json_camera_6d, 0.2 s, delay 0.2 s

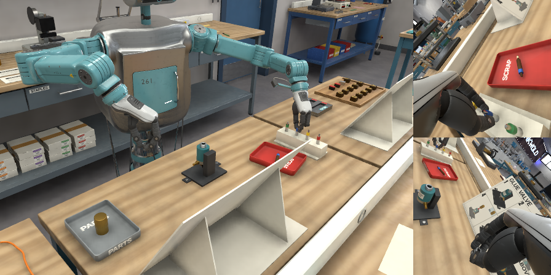R -162 16 898, -3 88 48, 99 11 -13, 4, tips 15 35 124, 24 53 126, 6 54 125. L 348 -37 1299, -3 88 48, -27 -47 84, 2, tips 15 -34 124, 16 -59 126, 6 -43 75. Base. Camera 660, 3 -88 -48
{"right": {"position": [-0.162, 0.016, 0.898], "rotation": [0.166, -0.469, 0.868, 0.986, 0.105, -0.131], "gripper": 0.004, "thumb": [0.015, 0.035, 0.124], "index": [0.024, 0.053, 0.126], "middle": [0.006, 0.054, 0.125]}, "left": {"position": [0.348, -0.037, 1.299], "rotation": [-0.964, 0.102, -0.247, -0.265, -0.470, 0.842], "gripper": 0.002, "thumb": [0.015, -0.034, 0.124], "index": [0.016, -0.059, 0.126], "middle": [0.006, -0.043, 0.075]}, "base": [0.000, 0.000, 0.000]}

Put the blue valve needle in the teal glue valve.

{"right": {"position": [-0.162, 0.016, 0.898], "rotation": [0.166, -0.467, 0.868, 0.986, 0.106, -0.131], "gripper": 0.000, "thumb": [0.016, 0.039, 0.123], "index": [0.023, 0.051, 0.125], "middle": [0.006, 0.052, 0.124]}, "left": {"position": [0.348, -0.047, 1.293], "rotation": [-0.964, 0.102, -0.247, -0.265, -0.470, 0.842], "gripper": 0.000, "thumb": [0.016, -0.044, 0.122], "index": [0.017, -0.050, 0.123], "middle": [0.006, -0.043, 0.071]}, "base": [0.000, 0.000, 0.000]}
